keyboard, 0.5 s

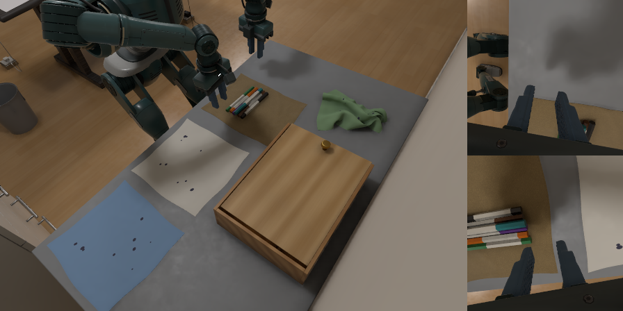R -83 651 690, 9 100 3, -59 7 -80, 30. L 37 658 928, 0 100 1, 72 1 -70, 28. Base. Camera 739, -5 80 59, 100 6 0

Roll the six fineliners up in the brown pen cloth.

R> a11 f4 w5 e20 j4 L> a12 f5 s12 q2
